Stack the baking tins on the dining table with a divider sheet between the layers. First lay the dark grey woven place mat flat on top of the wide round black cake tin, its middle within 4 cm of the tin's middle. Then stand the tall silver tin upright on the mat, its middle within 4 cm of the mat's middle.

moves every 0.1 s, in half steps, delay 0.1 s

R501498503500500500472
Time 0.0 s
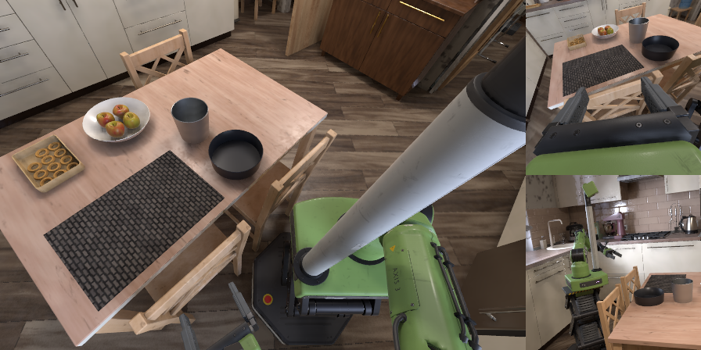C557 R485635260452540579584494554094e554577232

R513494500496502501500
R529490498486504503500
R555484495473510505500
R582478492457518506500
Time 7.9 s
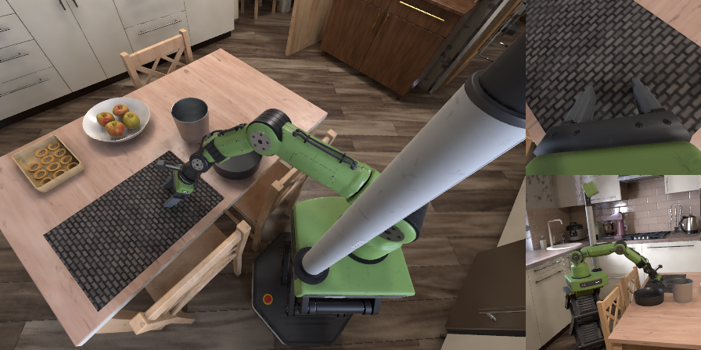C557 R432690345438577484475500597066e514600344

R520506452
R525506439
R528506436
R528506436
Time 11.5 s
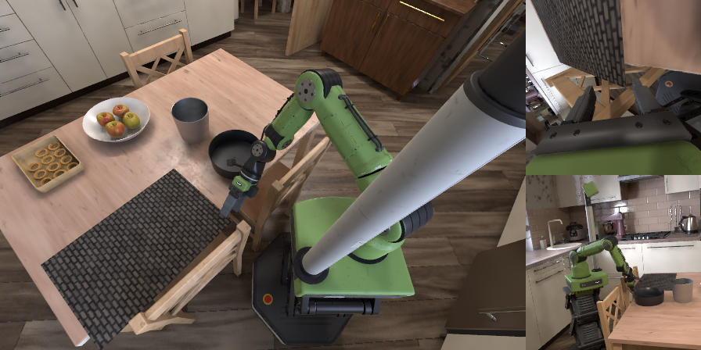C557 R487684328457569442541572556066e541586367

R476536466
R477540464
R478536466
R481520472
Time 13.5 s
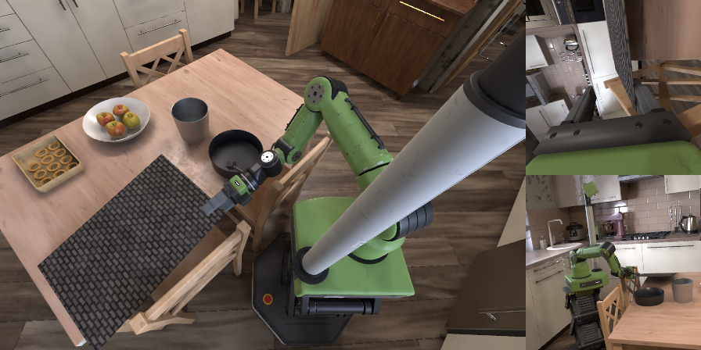C557 R475661317426529440520595522066e550596374

hold
R503498499500500500460
R501498498500500500460
R501498496500500500460
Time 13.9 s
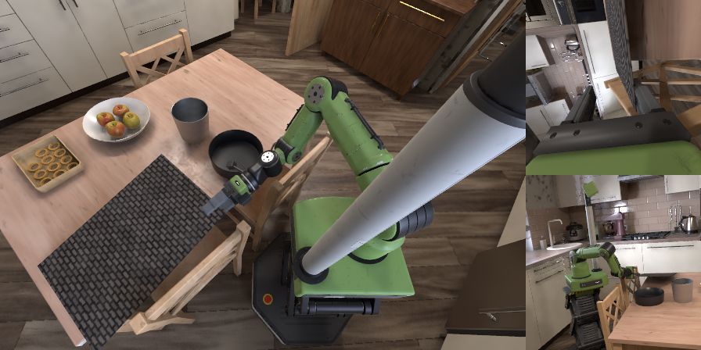C557 R475661317426529440519596522066e550596374

hold
R503498499500500500460
R503498499500500500460
hold
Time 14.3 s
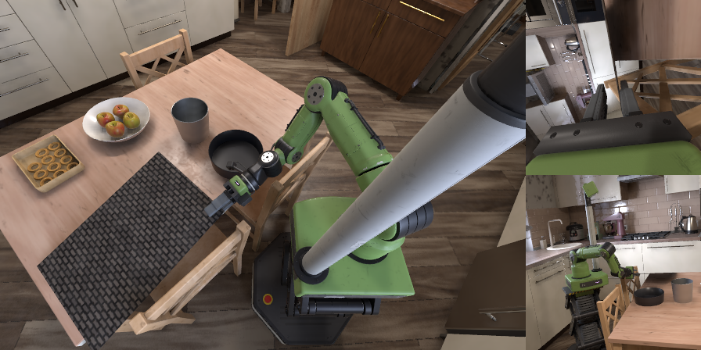C557 R475661317426529439519596522026e550596374

hold
hold
hold
R501496498
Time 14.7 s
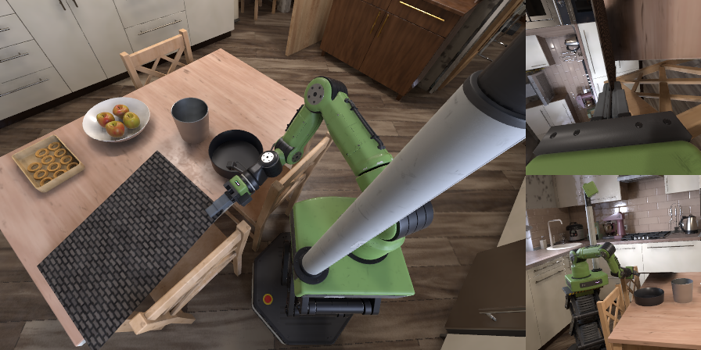C557 R475661317426529439519596522006e550596374

R501488498496500501500
R501480498489500500500
R503470499482502502500
R501464496479502505500
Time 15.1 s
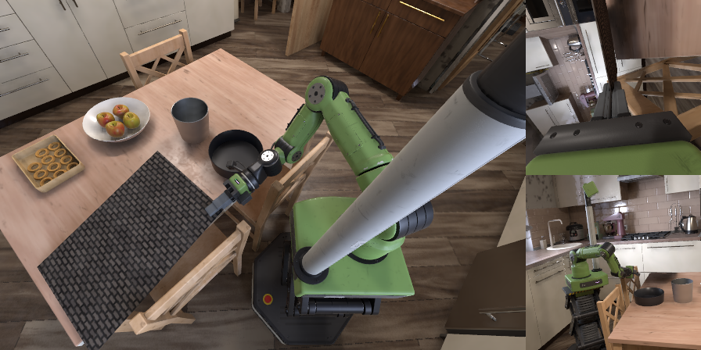C557 R475659317426526438520597517006e551596374

R501466496481502506500
R501474498486502503500
hold
R501492496497500503500
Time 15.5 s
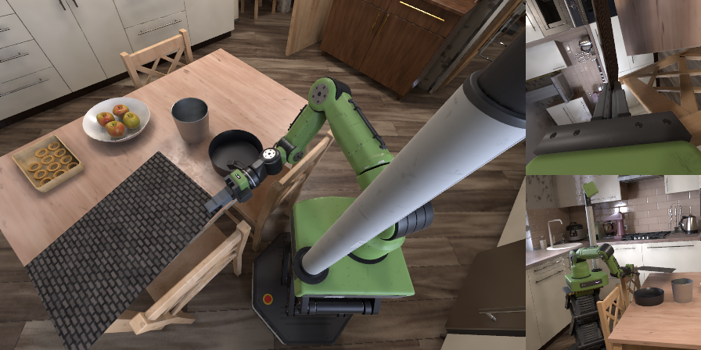C557 R475653317425517437519598505006e553598376

hold
R503496499
R504498501
R511498510
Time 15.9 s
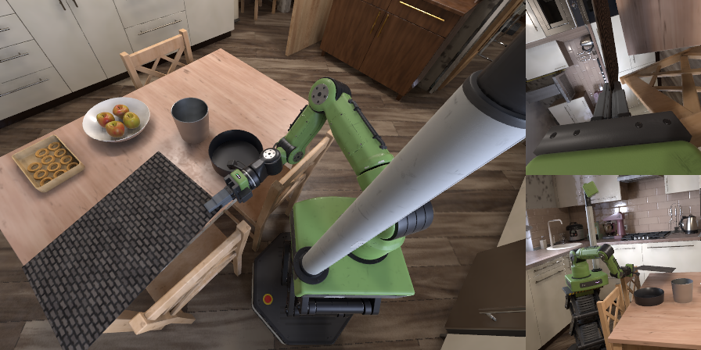C557 R475653317424516437518598504006e554598376

R521496525
R536496547
R549498565
R558498574e577498517
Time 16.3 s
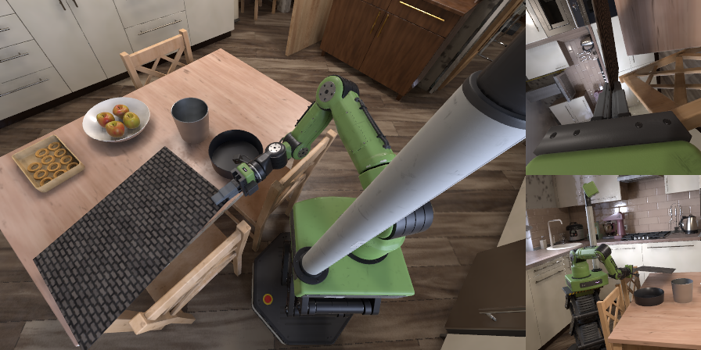C557 R481653324425516436518598504006e559597377

R561496578e596510518
R563498578e610518513
R567500580e613526505
R567498578e603528499
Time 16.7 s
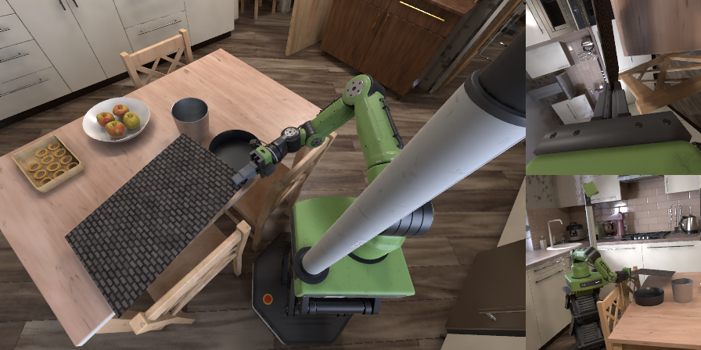C557 R494653342425516436518598504006e578599381

R566498575e595532492
R566498575e584532486
R568500576e571534488
R567496578e559532485
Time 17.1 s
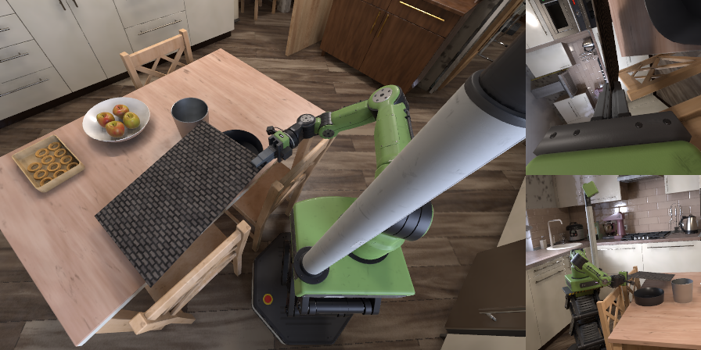C557 R508653359425516436518598504006e598605380

R567498578e545534487
R565500577e536536490
R565500577e527538491
R564500575502500501500e515536493
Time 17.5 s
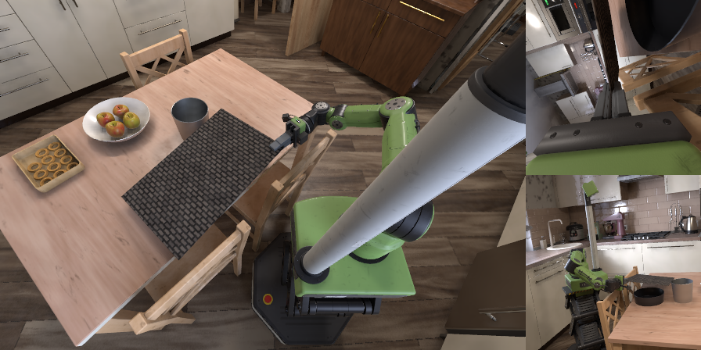C557 R523654376425516436518598504006e609611377

R564500575e501530496
R562500574e484524503
R559500571e464520510
R545510557
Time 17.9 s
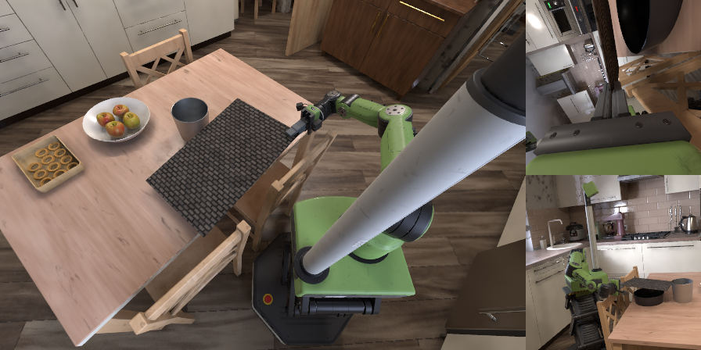C557 R538654393425517436518598504006e609617376

R534516542
R522518527
R513516516e446526508
R506510507
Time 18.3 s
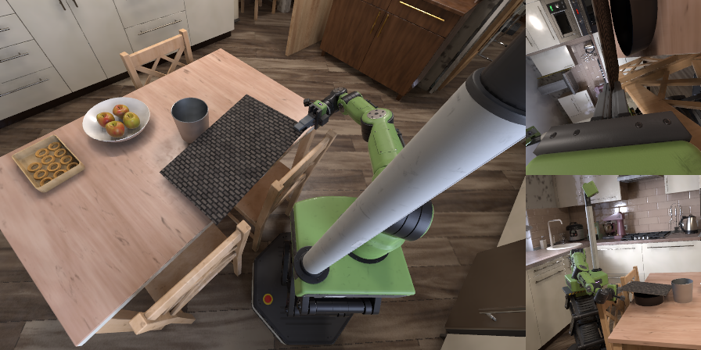C557 R545657402425517436518598504006e599623378

hold
hold
hold
hold
hold
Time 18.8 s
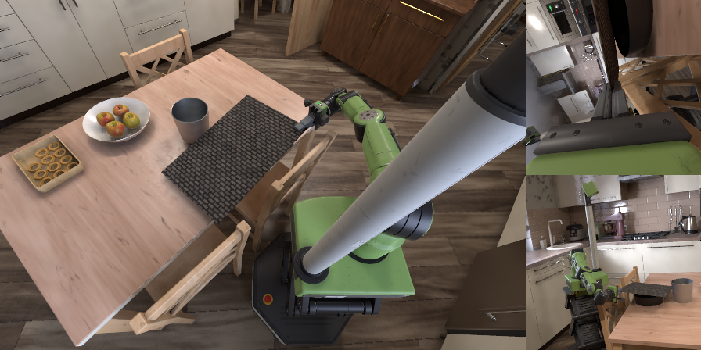C557 R545659402425517436518598505006e595625379

R498496495
hold
R499496496
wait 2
R501496496500500500534
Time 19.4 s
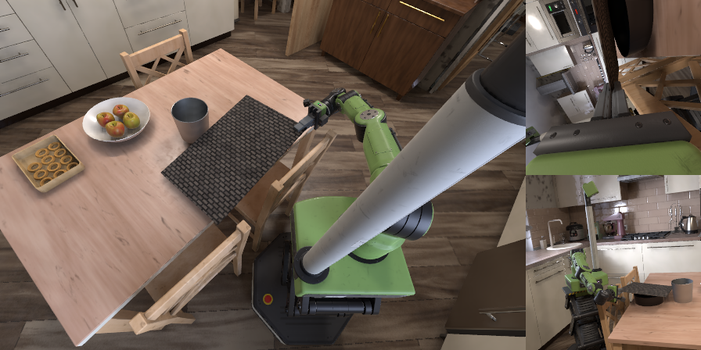C557 R545659402425517436518598505006e595625379

hold
hold
hold
hold
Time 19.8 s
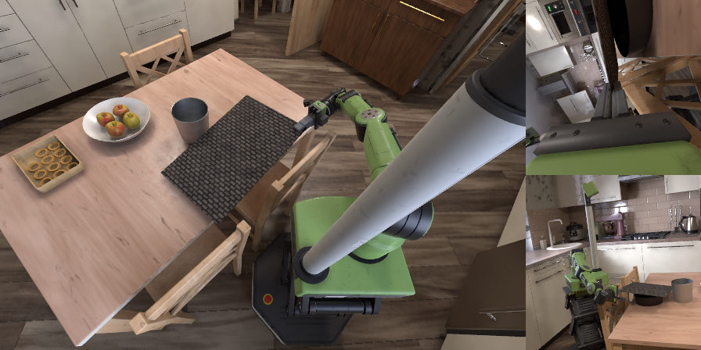C557 R545658402425518436519598505010e595624379

hold
hold
hold
R501500496503498499500
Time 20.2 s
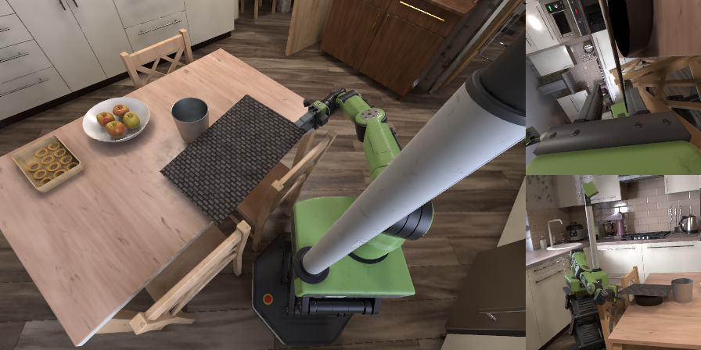C557 R545658402425517436519598505040e595624379

R501506496506496496500
R502516494512494490500
R504524495521492484500
R507530494526490482500
